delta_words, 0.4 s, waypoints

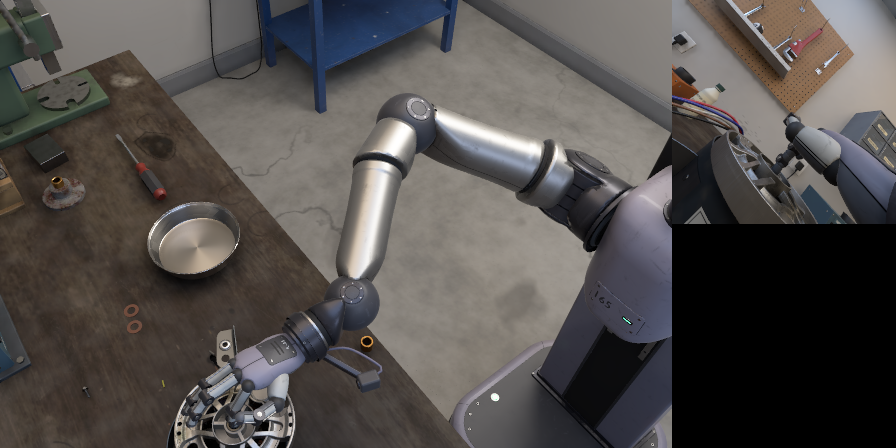R -140 717 287, -55 68 -48, -57 -73 -38, 0, tips 46 77 57, 17 36 98, 3 90 105, -11 90 102. Camera 1723, -2 77 63, 100 2 0

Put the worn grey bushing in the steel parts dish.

R down 15 tipaway 1 tipright 1t500500500
